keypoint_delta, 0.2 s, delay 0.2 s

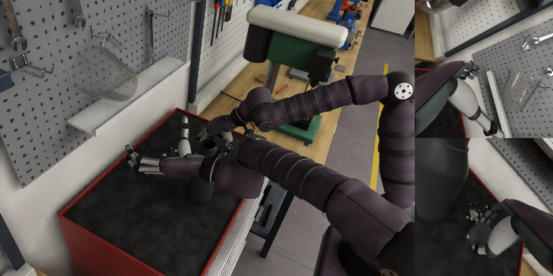R 116 740 806, 0 100 1, -99 0 15, 47, tips 15 11 140, 24 72 140, 6 74 140, -10 37 58, -23 35 52. L -64 507 600, -55 -11 83, 81 -30 50, 114, tips 15 34 131, 21 -120 133, 4 -122 132, -12 -120 130, -29 -120 112. Camera 826, 8 65 76, 99 -12 0

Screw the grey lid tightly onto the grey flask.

R495391484482499529519499470t502528495i499487497m500486496r500500500l500499500 L522586458597527495556486570t500497502i500507506m500509506r500505503l501505504
